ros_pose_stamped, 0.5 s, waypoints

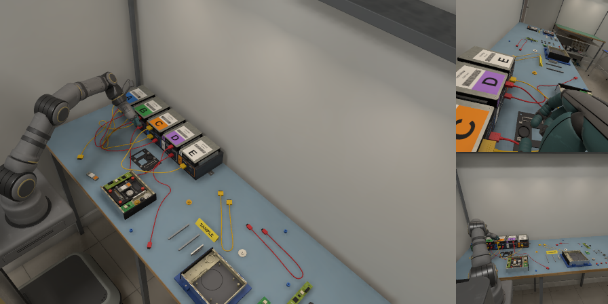R 595 75 141, 44 -12 -89, -36 -93 -5, 9, tips 15 24 91, 15 55 92, 5 37 62. Base. Camera -50 -941 1203, 55 43 -72, 70 -71 10
pose: {position: {x: 0.5950, y: 0.0749, z: 0.1409}, orientation: {x: 0.955, y: -0.184, z: 0.232, w: 0.017}}
gripper: {position: 0.0095}
thumb: {thumb_x: 0.0148, thumb_y: 0.0239, thumb_z: 0.0907}
index: {index_x: 0.0148, index_y: 0.0551, index_z: 0.0916}
middle: {middle_x: 0.0054, middle_y: 0.0368, middle_z: 0.0622}
base: {forward: 0.0000, left: 0.0000, turn_left: 0.000}

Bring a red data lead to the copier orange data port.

pose: {position: {x: 0.5935, y: 0.0757, z: 0.1433}, orientation: {x: 0.955, y: -0.185, z: 0.231, w: 0.018}}
gripper: {position: 0.0093}
thumb: {thumb_x: 0.0148, thumb_y: 0.0244, thumb_z: 0.0909}
index: {index_x: 0.0148, index_y: 0.0552, index_z: 0.0916}
middle: {middle_x: 0.0054, middle_y: 0.0369, middle_z: 0.0623}
base: {forward: -0.0001, left: -0.0013, turn_left: 0.000}
